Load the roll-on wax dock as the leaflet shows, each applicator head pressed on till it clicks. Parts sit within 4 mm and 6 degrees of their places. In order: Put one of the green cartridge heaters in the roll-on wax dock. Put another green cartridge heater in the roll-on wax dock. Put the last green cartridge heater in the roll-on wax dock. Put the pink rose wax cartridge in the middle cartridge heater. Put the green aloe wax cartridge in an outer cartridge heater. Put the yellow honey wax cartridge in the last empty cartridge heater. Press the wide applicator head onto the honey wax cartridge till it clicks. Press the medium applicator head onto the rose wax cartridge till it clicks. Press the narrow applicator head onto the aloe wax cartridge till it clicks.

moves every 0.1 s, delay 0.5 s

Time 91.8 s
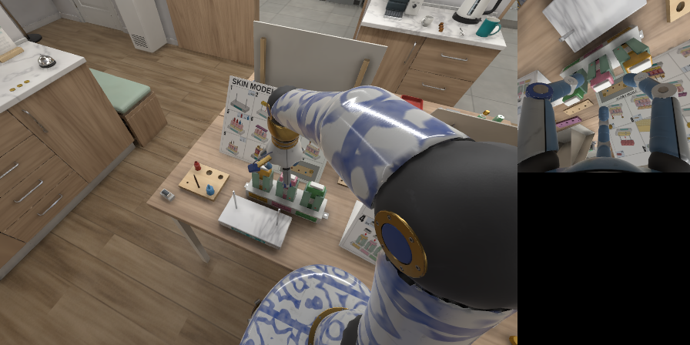C554 R520629340506599513489488599066t500459647i535520647m464521646e535531261

R547491474e532504470
R551491481498500500500
R553492485
R554492485498500499500
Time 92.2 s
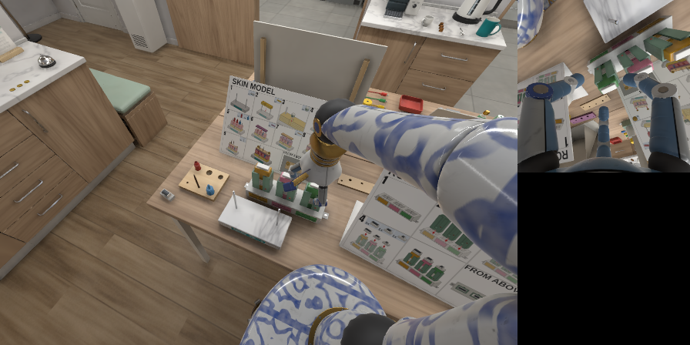C554 R536625327505599512489488599066t500459647i535520647m464521646e548528250

R555493482498500499500
R553496478498500499500e512506482
R550499473498500499500e514508478
R547501469498500499500e511509476
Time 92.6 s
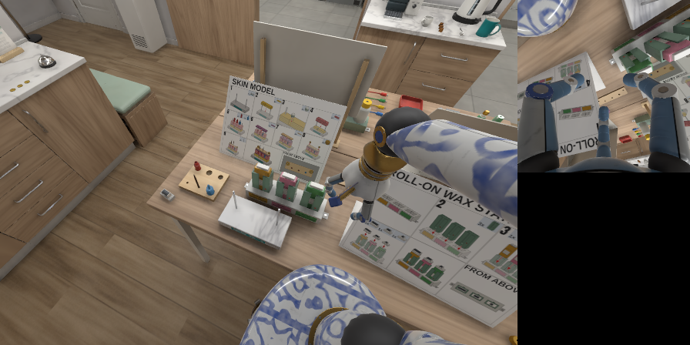C554 R560621316504599510489490599066t500459647i535520647m464521646e563531234

R544503465e508510474
R542505461498500500500e507512472
R538507458e504513471
R535508457e502514470
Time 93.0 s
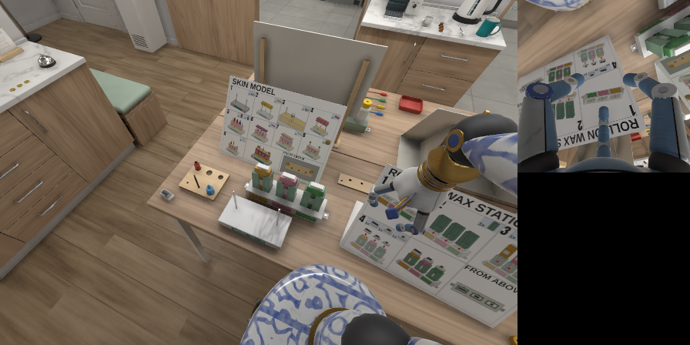C554 R580619309503600508489492599066t500459647i535520647m464521646e567533227

R536507459498500499500e502512477
R542507463e504510485
R547507469498501500500e509508493
R550507473498501500500e515507499
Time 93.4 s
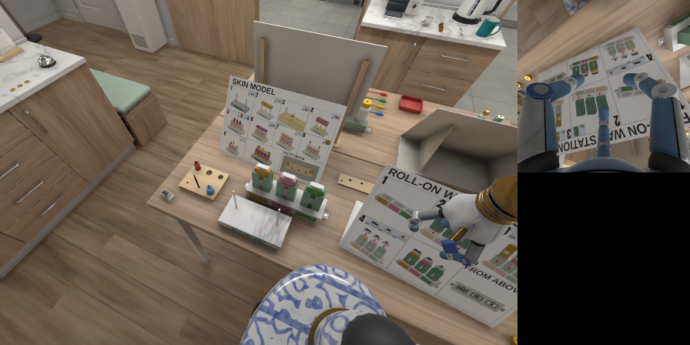C554 R598621293502600507489493599066t500459647i535520647m464521646e572537216

R551507475497500499500e519508501
R552507476
R552507477498500499500
R553508478498500499500
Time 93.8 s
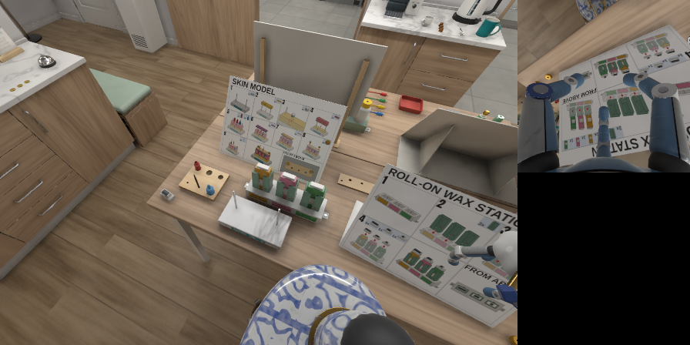C554 R614624277502600506489494599066t500459647i535520647m464521646e574543205

R551514479
R547520480498500499500
R545527482
R542533484
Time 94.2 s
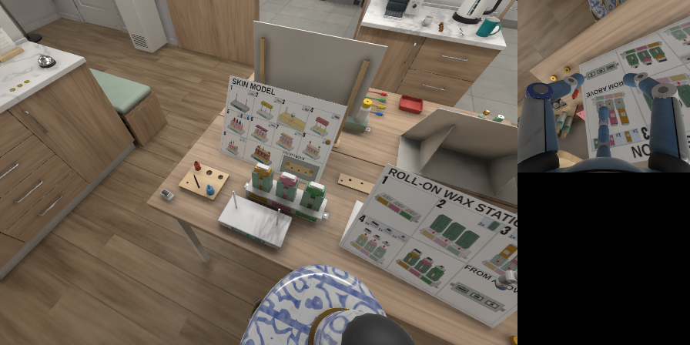C554 R636627267501600504489496599066t500459647i535520647m464521646e582548204

R541537484498500498500
R541537484
R541536485
R539536485499500499500
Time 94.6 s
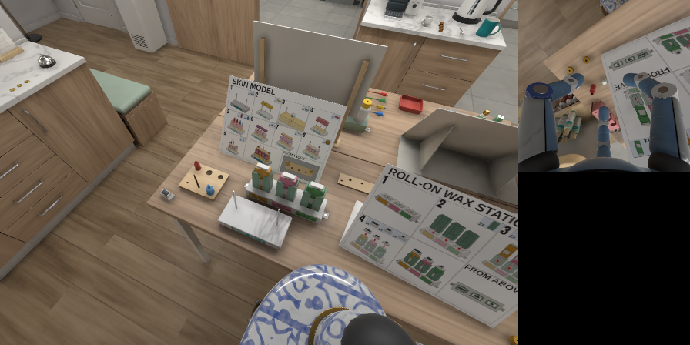C554 R657634258499600502488498599066t500459647i535520647m464521646e595556204

R531532488498500499500
R522528492
R512519495
R505512498
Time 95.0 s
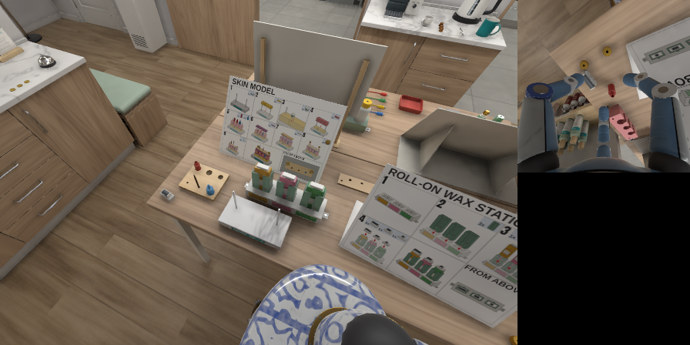C554 R674649251500600501488499599066t500459647i535520647m464521646e607569205

R502505499
R501502500
hold
R500500500
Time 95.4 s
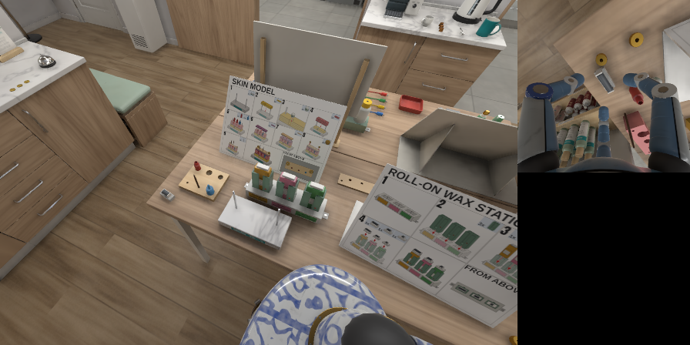C554 R686663247499600500488500599066t500459647i535520647m464521646e617583209

hold
hold
R501503501t500505500i495497500m504498500
R502507503500499500500
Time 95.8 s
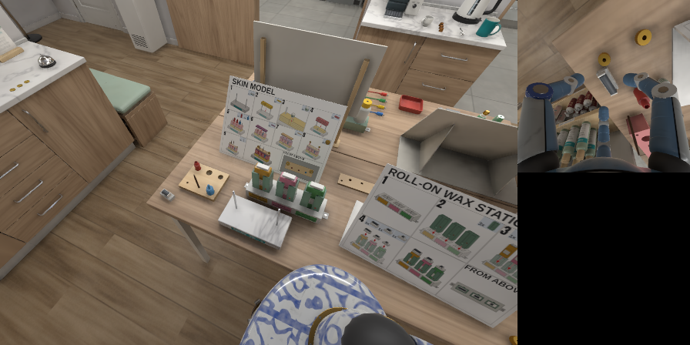C554 R686665247500600500488500599066t500459647i535520647m464521646e617583209

R504513505t500505500m504498500
R505518506500499500500t500505500i495497500m504498500
R504522505t500505500i495497500m504498500
R502521502t500505500i495497500m504498500
R500516501t500505500i495497500m504498500
R500510501t500505500i495497500m504497500
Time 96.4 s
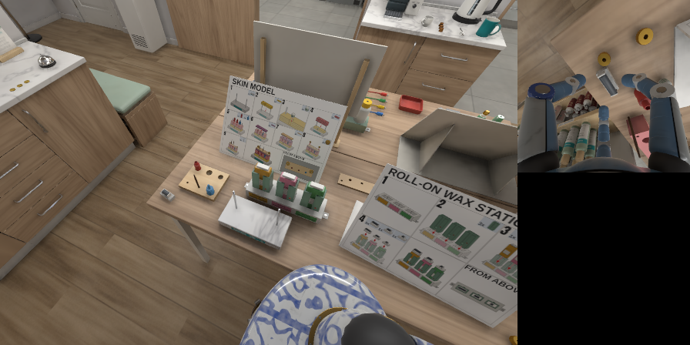C554 R687667247500600500488500599059t500463647i532519647m467519646e618584209

R500505500t500505500i495497500m504497500
Rt500505500i495498500m504498500
Rt500505500i495498500m504498500
Rt500505500i495497500m504498500
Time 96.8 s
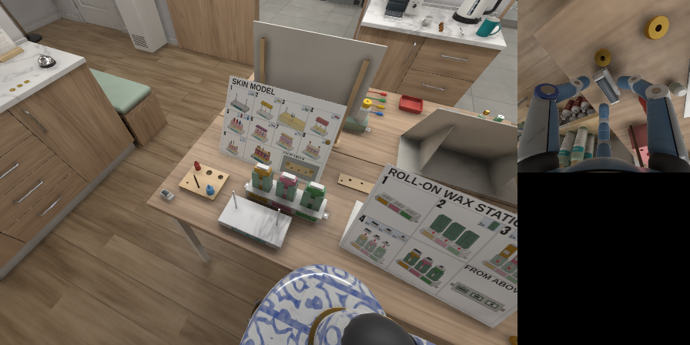C554 R688675249500600500487500599048t500469647i526515647m471517646e621590211

Rt500505500i499500500m504498500
Rt500499500m504498500
Rm504497500
Ri499499500m504497500
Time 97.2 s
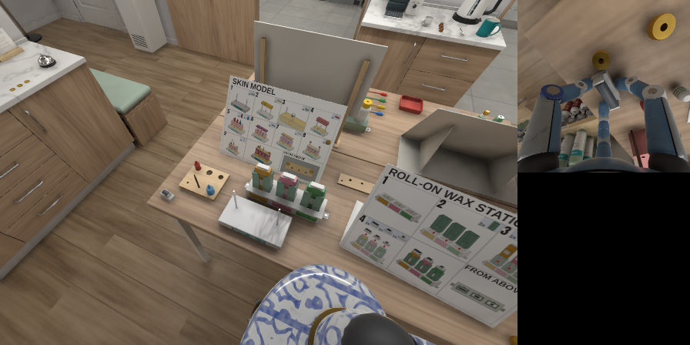C554 R689677249500600500487500599036t500476647i523513647m476514646e621591211

Ri499500500m504497500
Rm505497500
Rm505497500
Rt500503499i496498499m504498499
